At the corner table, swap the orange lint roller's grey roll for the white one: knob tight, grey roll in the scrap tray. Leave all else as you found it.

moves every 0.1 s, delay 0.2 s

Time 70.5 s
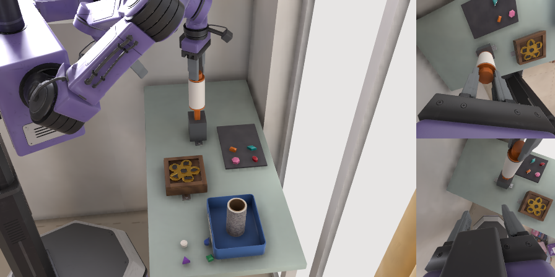C541 R453680528538587533566500424068e480597450 L496687531500600500451500413030e428654575

L500500500500526500500
L500500500500524500500
L500500500500522500500e501507496
L500500500500522500500
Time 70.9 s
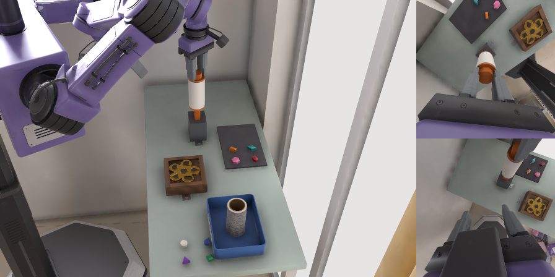C541 R453679528538587533566500424068e480597450 L496687532500600500426500433030e428656574

L500500500500521500500
L500500500500519500500
L500500500500518500500
L500500500500517500500e501506496
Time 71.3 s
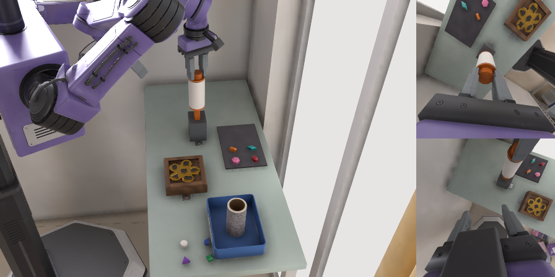C541 R453679528538587533566500425068e480597450 L496687531500600500412500452031e428658573

L500500500500515500500
L500500500500513500500
L500500500500513500500
L500500500500513500500
